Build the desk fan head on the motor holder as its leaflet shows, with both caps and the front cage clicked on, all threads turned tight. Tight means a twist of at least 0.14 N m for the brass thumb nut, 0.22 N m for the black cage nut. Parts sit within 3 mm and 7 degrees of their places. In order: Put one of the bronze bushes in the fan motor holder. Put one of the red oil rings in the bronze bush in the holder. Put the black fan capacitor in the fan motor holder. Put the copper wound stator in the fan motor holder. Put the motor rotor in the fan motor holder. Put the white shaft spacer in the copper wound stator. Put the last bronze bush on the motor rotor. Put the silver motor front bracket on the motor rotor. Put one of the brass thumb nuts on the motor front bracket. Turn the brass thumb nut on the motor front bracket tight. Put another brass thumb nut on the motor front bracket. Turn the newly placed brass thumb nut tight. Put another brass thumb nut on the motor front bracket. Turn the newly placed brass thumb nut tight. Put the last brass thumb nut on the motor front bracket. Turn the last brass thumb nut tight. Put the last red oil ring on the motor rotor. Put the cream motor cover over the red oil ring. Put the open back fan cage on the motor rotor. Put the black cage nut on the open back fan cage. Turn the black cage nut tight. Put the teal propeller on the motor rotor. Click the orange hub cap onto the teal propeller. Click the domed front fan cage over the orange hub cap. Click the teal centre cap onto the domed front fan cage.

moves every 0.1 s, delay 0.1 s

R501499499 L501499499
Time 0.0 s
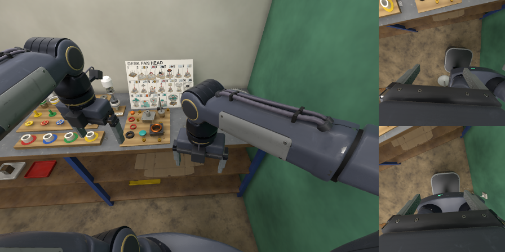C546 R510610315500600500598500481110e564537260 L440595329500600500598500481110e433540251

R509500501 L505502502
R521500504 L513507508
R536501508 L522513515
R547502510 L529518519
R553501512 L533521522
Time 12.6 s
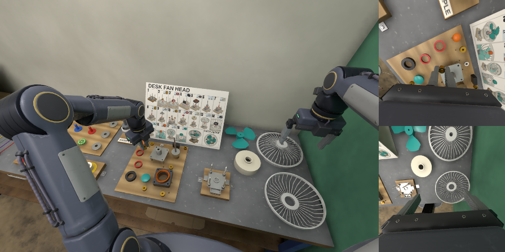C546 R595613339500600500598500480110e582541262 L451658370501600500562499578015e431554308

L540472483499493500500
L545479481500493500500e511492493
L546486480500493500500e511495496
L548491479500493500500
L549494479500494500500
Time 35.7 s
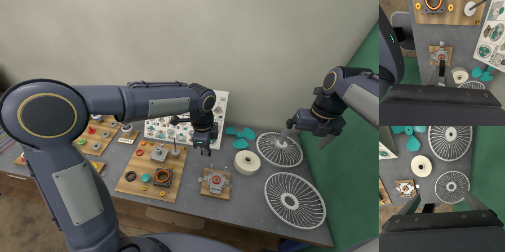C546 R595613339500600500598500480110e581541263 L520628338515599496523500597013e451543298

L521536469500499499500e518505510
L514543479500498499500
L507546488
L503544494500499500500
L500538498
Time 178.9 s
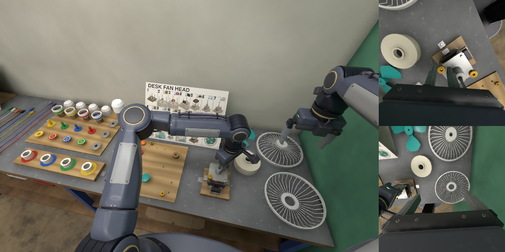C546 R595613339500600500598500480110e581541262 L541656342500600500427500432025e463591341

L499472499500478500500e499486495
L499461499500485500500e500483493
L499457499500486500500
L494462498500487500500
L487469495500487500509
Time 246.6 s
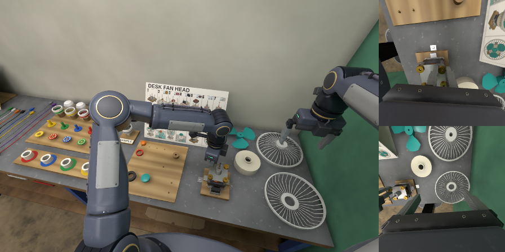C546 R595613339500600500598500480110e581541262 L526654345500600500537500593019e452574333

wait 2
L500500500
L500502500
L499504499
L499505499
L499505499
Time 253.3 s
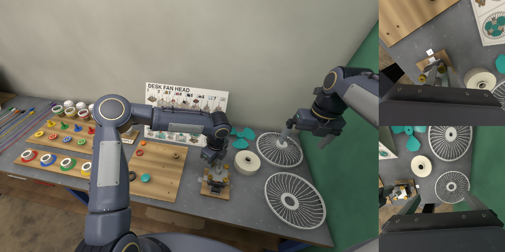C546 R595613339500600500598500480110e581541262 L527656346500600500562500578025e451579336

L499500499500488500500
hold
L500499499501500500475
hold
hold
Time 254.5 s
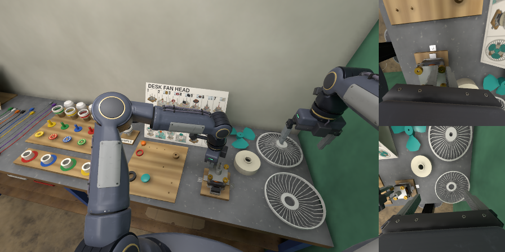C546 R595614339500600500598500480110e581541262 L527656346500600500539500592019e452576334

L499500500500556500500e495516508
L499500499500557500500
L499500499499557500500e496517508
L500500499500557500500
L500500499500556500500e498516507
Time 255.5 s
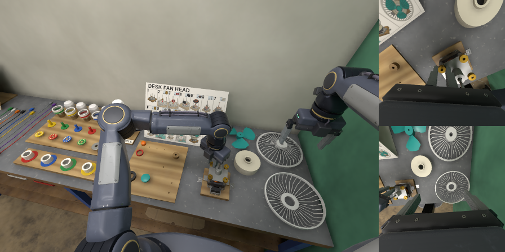C546 R595614339500600500598500480110e581541262 L526656346500600500561499421019e449590341

L500500499501556500500e500515505
L499500499501557500500
L499500500500557500500e500511503
L500500500500556500500
L500500499500556500500e500512503
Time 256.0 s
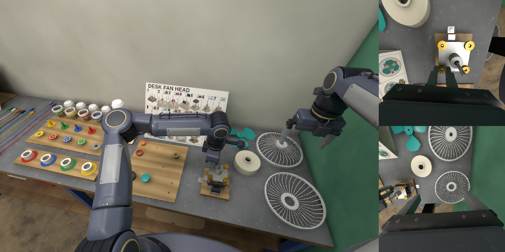C546 R595613339500600500598500480110e581541262 L526656346500600499462499407019e448597343

L500500499500556500500
L499500499500557500500e500512503
L500500499500557499500
L500500499500556499500e500509502
L499500499500556500500e500510502
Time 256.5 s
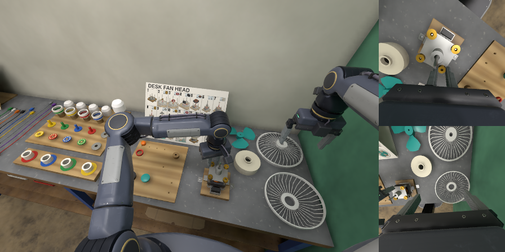C546 R595613339500600500598500480110e581541262 L527656346500600499401500486019e449602344

L499500499501556500500
L500500500500558499500e501510502
L499500499500557500500
L499500499500553500510e501508501
L500500499500534500506
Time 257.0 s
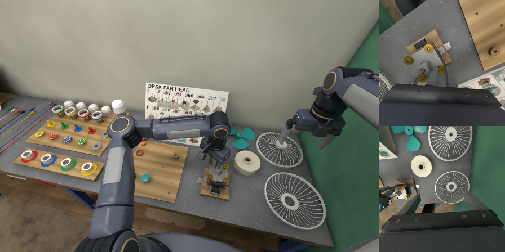C546 R595614339500600500598500480110e581541262 L526656346500600500438500578019e449606345

L500500499500512500500
hold
hold
hold
L499499499500496500500
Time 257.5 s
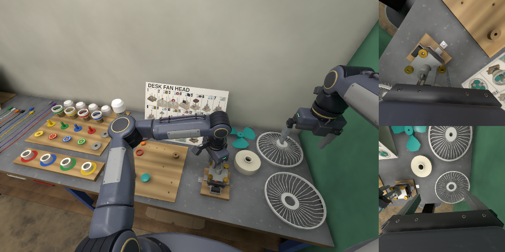C546 R595613339500600500598500480110e581541262 L527656346500600500454500589025e449607345

L499499499500477500500e499498500
L500499499500456500500
L500500500500445500500e498494499
L499500500500444500500e499496499
L499499499500443500500
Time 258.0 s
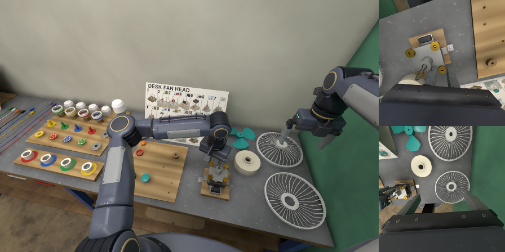C546 R595613339500600500598500480110e581541262 L527656346500600499410500544025e449605345

L499499499501444500500e500493499
L500499499501444500500
L500500499500442500500e500492498
L499499499500443500500e500492498
L499499499500444500500
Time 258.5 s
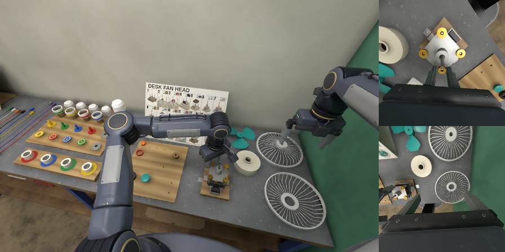C546 R595613339500600500598500480110e581541262 L527656346500600500417500445025e448601344

L499499499500443500500e500491498
L500500499500443500500
L500499499500443500500e501490497
L500499500500443500500
L499499499500443500500e500491497
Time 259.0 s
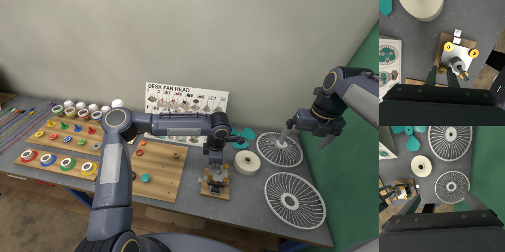C546 R595613339500600500598500480110e581541262 L527656346500600500506500400025e448595342

L499499499500443500500
L499499499500443500500e501490497
L499499500500444500500
L500500499500442500500e501489496
L500500499500443500500
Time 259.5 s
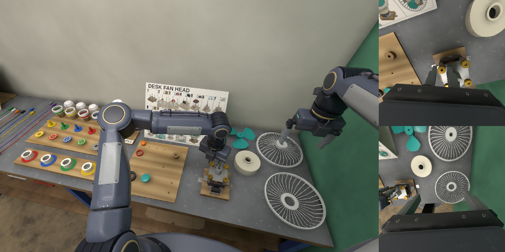C546 R595614339500600500598500480110e581541262 L526657346500600500589500455025e449589340

L499499499500443500500e502488495
L499498499500444500500
L499499499500443500500e502489495
L500499499501444500500
L500500499500443500500e504488494
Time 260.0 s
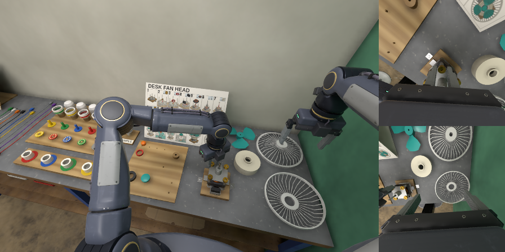C546 R595614339500600500598500480110e581541262 L526657346500600499584501555025e450582337

L500499499500448500500
L499499500500466500500
L499499499501488500500
hold
L500499499500500499475
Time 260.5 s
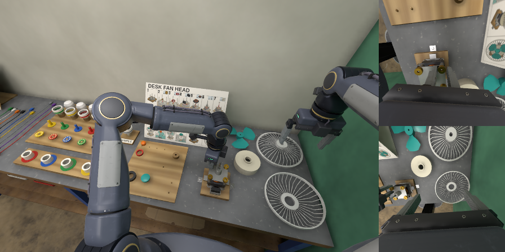C546 R595613339500600500598500480110e581541262 L526657346499600500537500593025e452577335

hold
hold
hold
hold
hold
L499500499500523500500e498509505
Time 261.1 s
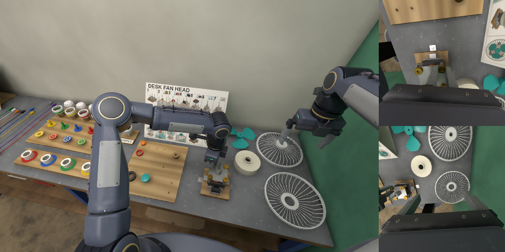C546 R595613339500600500598500480110e581541262 L527656346500600500537500593019e452577334

L499500499500546500500
L499500500500557500500e496517509
L499500499500556500500
L499500499500556500500e497516507
L499500499501556500500
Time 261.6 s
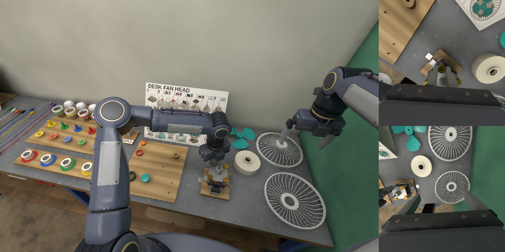C546 R595614339500600500598500480110e581541262 L526657346500600499594500534019e450583338

L499500500500556500500e498515506
L500500500500556500500
L500500500500557500500e499515506
L500500500501557500500
L500500500500558499500e498514505
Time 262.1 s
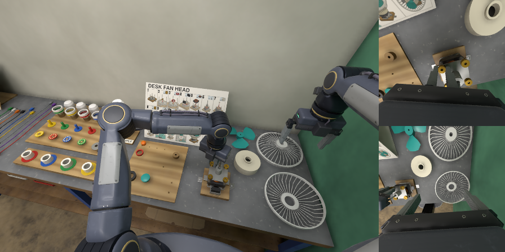C546 R595613339500600500598500480110e581541263 L526656346500600499576500436019e449589341

L500500499500556499500e499515505
L500500499500558500500
L500500499501557500500e500513504
L500500499500557500500
L500500499500556499500e499512503
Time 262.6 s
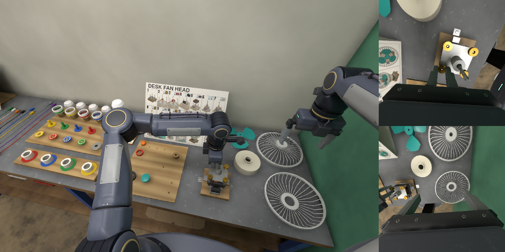C546 R595613339500600500598500480110e581541262 L526656346500600500483500401019e449596343

L500500499500557499500
L500500499500557499500e501512503
L500500499500557500500
L500500499500557500500e500509502
L500500499500557500500e500510502
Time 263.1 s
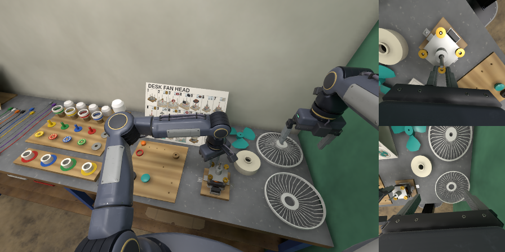C546 R595613339500600500598500480110e581541262 L527657346500600500406500465019e448601344

L499500499500556500500
L499500499500557499500e500510502
L499500499500557499500
L499500499500557500500e502510502
L500500499500553500510
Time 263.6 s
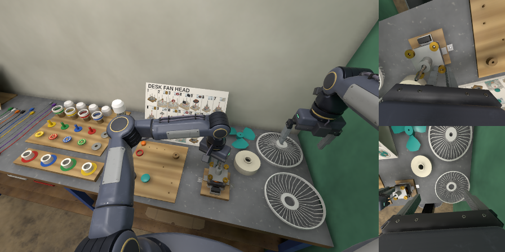C546 R595614339500600500598500480110e581541262 L526657346500600500423500564019e448606345

L500500499500532500506
L500500499500513500500
hold
L499500499500496500500
L499499499500477500500e500501500
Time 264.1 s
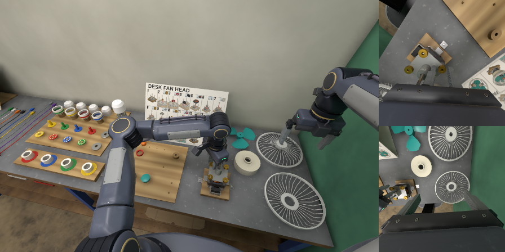C546 R595614339500600500598500480110e581541262 L527657346500600499453500588025e449608345

L499499499501456500500
L500499499501446500500e499494499
L500499499500443500500
L500500500500442500500e499494499
L499499500500443500500
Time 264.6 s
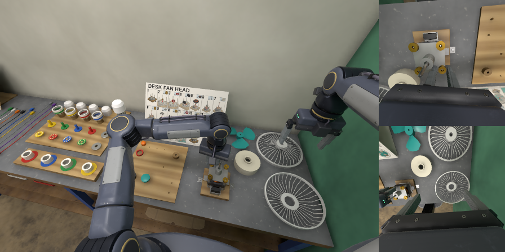C546 R595614339500600500598500480110e581541262 L527657346500600500403500525025e449605345

L499499499500443500500e498492498
L499499499500444500500e499492498
L500500499500443500500e501495499
L500499499500442500500
L499499499500443500500e500492498
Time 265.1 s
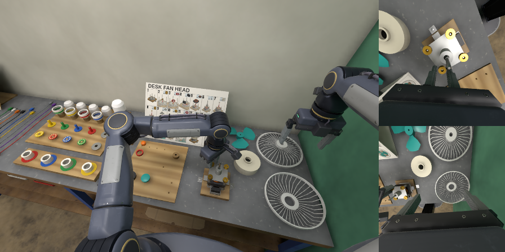C546 R595613339500600500598500480110e581541262 L527657346500600500430500428025e448601344

L499499499500443500500
L499500499500443500500e501490497
L499499499500444500500
L500499499500444500500e501490497
L500499499500442500500
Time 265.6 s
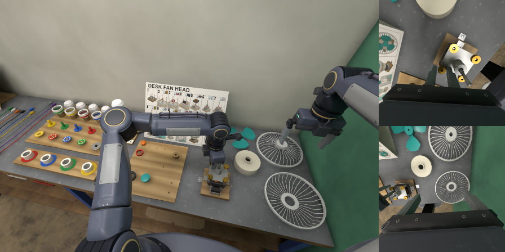C546 R595613339500600500598500480110e581541262 L526657346500600500526500403025e448595342

L500500500500442500500e502490497
L499499499500444500500
L499499499500443500500e502489496
L499499499500444500500
L500499499500444500500e502489496
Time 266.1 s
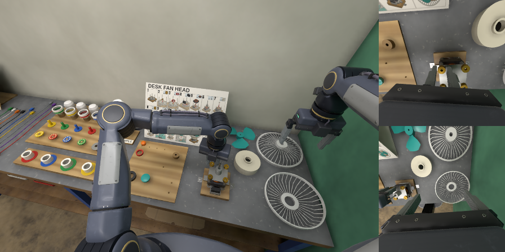C546 R595613339500600500598500480110e581541262 L527657346500600500597500474025e449588340

L500499499500442500500
L499500499500443500500e502489495
L499499500500443500500
L499499499500444500500e503488494
L500499499501448500500
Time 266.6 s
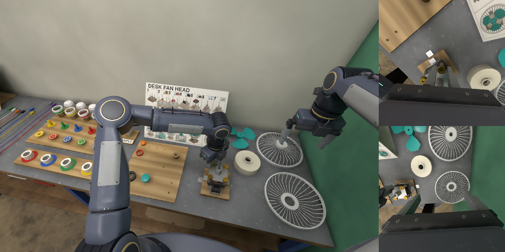C546 R595613339500600500598500480110e581541262 L527657346500600500570501571025e451581337

L499500499500467500500
L500499499500488499500
hold
L499499499500500500475
hold
hold
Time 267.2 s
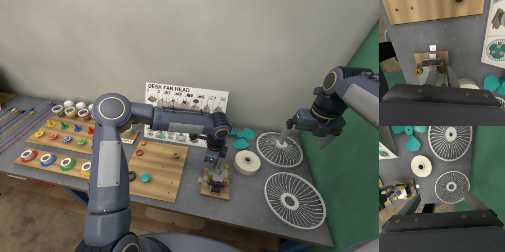C546 R595613339500600500598500480110e581541262 L527657346500600500537500593025e452577335

hold
hold
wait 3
L499500499500523500500e498509505
L499500499500546500500
L499500499500556500500e496516508
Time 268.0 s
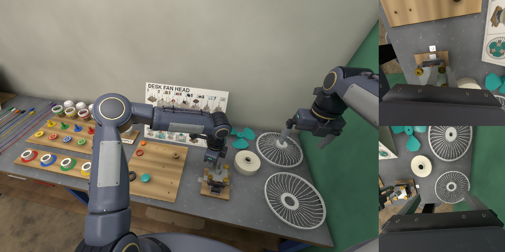C546 R595614339500600500598500480110e581541262 L526657346500600500548500587018e451579336

L500500500500556500500
L500500500500556500500e497515507
L500500499500557500500
L499500499500557499500e497515506
L499500499500557499500
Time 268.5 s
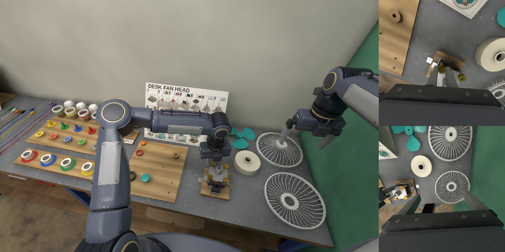C546 R595614339500600500598500480110e581541263 L527657346500600500600500504018e450586339

L499500500500557500500e499514505
L500500499500557500500e500515505
L500500499500557500500e500515505
L500500499501557500500
L500500500501557500500e500512504
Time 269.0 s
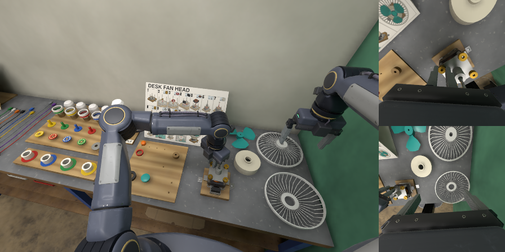C546 R595613339500600500598500480110e581541262 L526656346500600499553499416018e448593342

L500500499500557500500
L500500499500556500500e500513504
L500500499500557500500
L500500499500558499500e500512503
L500500499500558499500
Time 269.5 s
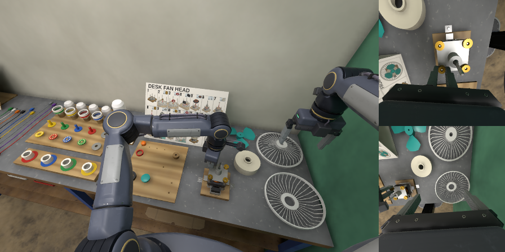C546 R595614339500600500598500480110e581541262 L527657346500600500454500411018e449599343

L499500499500557500500e499510502
L499500499500557500500e500511502
L500500500500557500500
L500500500500557500500e500509502
L500500499500556500500e500510502
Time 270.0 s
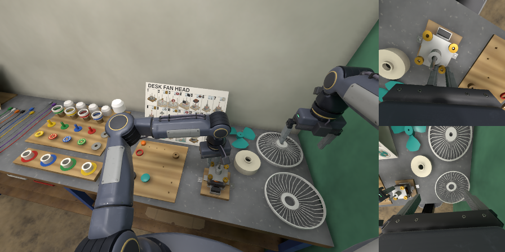C546 R595613339500600500598500480110e581541262 L526656346500600500400500496018e449603344

L499500499500557499500e501511502
L499500499500558500500
L499500499500553500510e501506501
L500500499500534500507
L500500499500512499500
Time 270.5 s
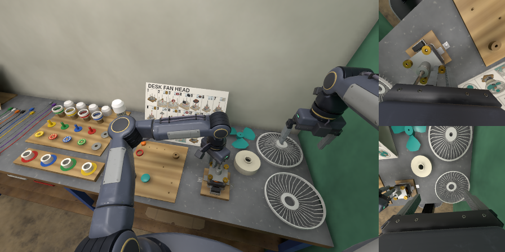C546 R595613339500600500598500480110e581541262 L526657346500600500445500583018e449607345

hold
L499499499500497500500
L499499499500478500500e501499500
L500499499500458500500
L500500499500449500500e499494499
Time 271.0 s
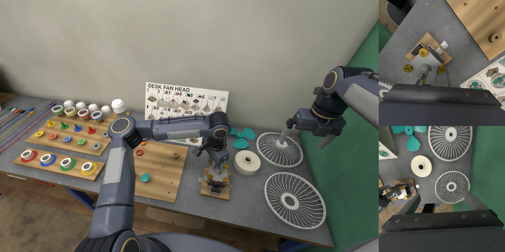C546 R595613339500600500598500480110e581541262 L526657346500600500443500582025e449608345

L499499499500446500500e500495499
L499499499500446500500
L499499499500446500500e500494499
L500499499500446500500
L500500499500446500500e502494499
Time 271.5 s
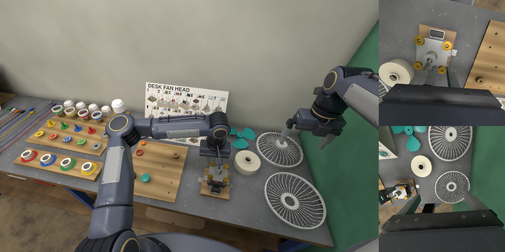C546 R595613339500600500598500480110e581541262 L526657346500600500400500500025e448604344

L499499500500447501500
L499499499500447500500e500492498
L500499499500446500500
L499500499500447500500e500492498
L499499500500447500500
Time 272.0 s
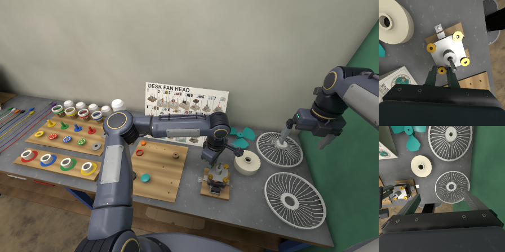C546 R595613339500600500598500480110e581541262 L527657346500600500445500417025e448599343

L499499499500447500500e501492498
L500499499500446500500
L500500499500447500500e501492498
L500499499500447500500
L499499499500446500500e501491497
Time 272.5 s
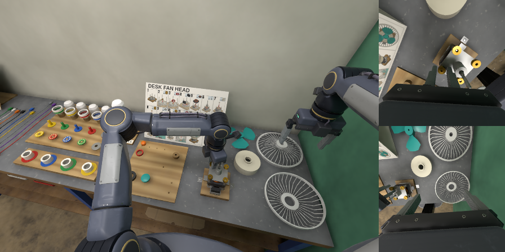C546 R595614339500600500598500480110e581541262 L527657346500600500537500407025e448594342

L499499499500447500500
L499500499500447500500e501490496
L500499499500446500500
L500499499500446500500e502490496
L499499499500447500500
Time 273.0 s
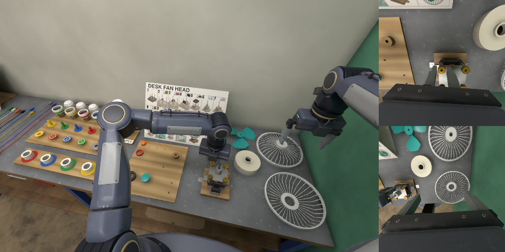C546 R595613339500600500598500480110e581541262 L527657346500600500598500481025e449588340

L499499500500450500500e502490496
L499499499500470500500
L500500499500489500500
L500500499
L500499499500500499475
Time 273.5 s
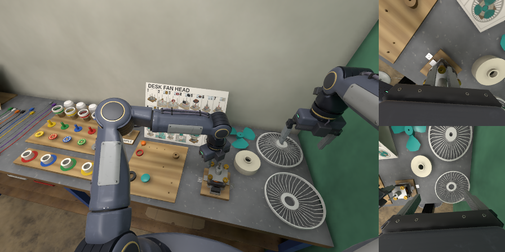C546 R595613339500600500598500480110e581541262 L526657346500600500589501546025e450584338

L499499499
hold
hold
hold
hold
hold
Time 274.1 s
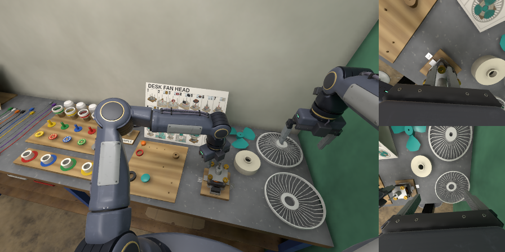C546 R595613339500600500598500480110e581541262 L527657346500600500589500546025e450584338

hold
hold
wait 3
L499499499500522500500
L499499499500543500500e499511505
L500500500501552500500
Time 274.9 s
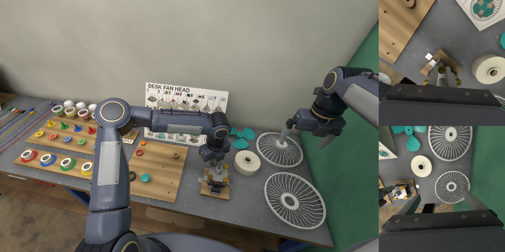C546 R595613339500600500598500480110e581541262 L526657346500600499593500536018e450584338

L500500500501553500500e499514506
L500499499500553500500
L499499499500553500500e499514505
L499500499500553500500
L499500500500553500500e499513504
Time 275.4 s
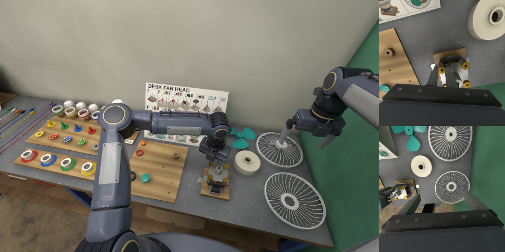C546 R595614339500600500598500480110e581541262 L526657346500600500583500444018e449591341

L500500499500553500500
L500500499500552500500e500512504
L500500499500553500500
L500500500500553499500e499512503
L500500499500553499500
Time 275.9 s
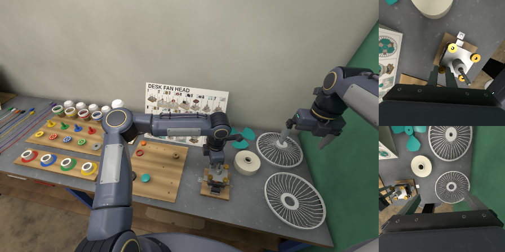C546 R595614339500600500598500480110e581541262 L527657346500600499501499400018e449597343

L500500499501552500500e500511503
L500500499501552500500
L499500499500553500500e499509502
L499500499500553499500e500511502
L500500499500553499500
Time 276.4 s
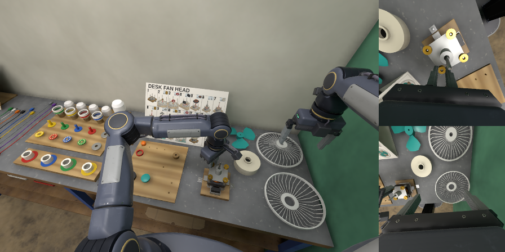C546 R595614339500600500598500480110e581541262 L526657346500600500418500443018e449601344

L500500499500553500500e501509502
L500500500500554500500
L500500500500552500500e502509502
L499500499500548500500
L499500499500531499500
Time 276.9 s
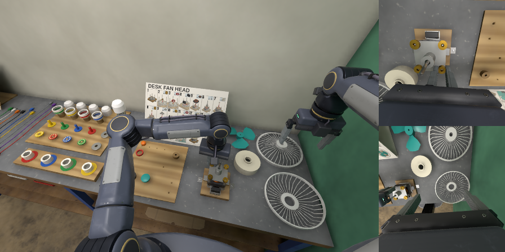C546 R595614339500600500598500480110e581541262 L527657346500600500407500536018e449606345

hold
hold
hold
L500500499500522500500e503506501
L500500499500540500500
